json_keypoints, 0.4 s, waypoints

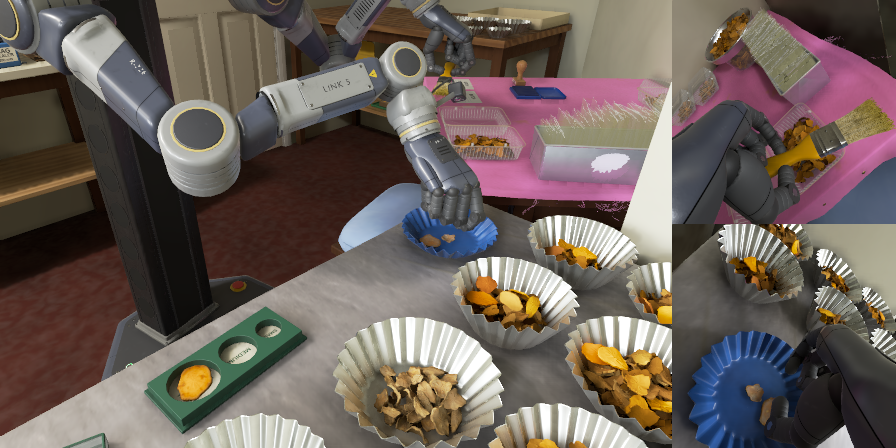R 577 45 38, 0 0 -100, 93 -36 0, 15, tips 17 26 106, 17 67 107, 6 43 74, -10 40 66, -21 39 60. L 416 400 165, 0 0 -100, -95 -30 0, 4, tips 17 -33 106, 18 -59 108, 6 -45 62, -10 -43 56, -22 -42 51. Base. Camera 787 -550 405, -49 71 -51, 83 56 -2
{"right": {"points": [577.1, 44.9, 158.1, 561.2, 51.0, 38.0, 593.3, 38.4, 38.1], "thumb": [16.9, 25.8, 106.2], "index": [17.4, 67.4, 107.3], "middle": [6.4, 43.3, 74.3], "ring": [-9.5, 40.1, 66.2], "little": [-20.8, 38.8, 59.5]}, "left": {"points": [415.9, 399.6, 285.1, 404.4, 396.1, 165.1, 427.0, 403.3, 165.1], "thumb": [17.2, -33.2, 106.4], "index": [18.2, -58.5, 107.9], "middle": [6.3, -45.4, 62.4], "ring": [-9.9, -43.0, 55.6], "little": [-22.0, -42.1, 50.6]}, "base": [0.0, 0.0, 0.000]}

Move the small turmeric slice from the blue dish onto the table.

{"right": {"points": [576.8, 53.1, 143.3, 563.0, 63.5, 23.3, 590.3, 42.3, 23.3], "thumb": [16.9, 25.1, 106.1], "index": [17.4, 67.4, 107.2], "middle": [5.6, 43.4, 74.0], "ring": [-9.6, 40.1, 66.3], "little": [-21.4, 38.7, 59.5]}, "left": {"points": [415.9, 399.6, 285.2, 406.2, 396.6, 165.2, 425.2, 402.6, 165.2], "thumb": [18.4, -40.2, 103.8], "index": [19.3, -51.2, 104.2], "middle": [6.4, -44.6, 63.1], "ring": [-10.1, -43.3, 55.5], "little": [-21.3, -41.2, 51.2]}}
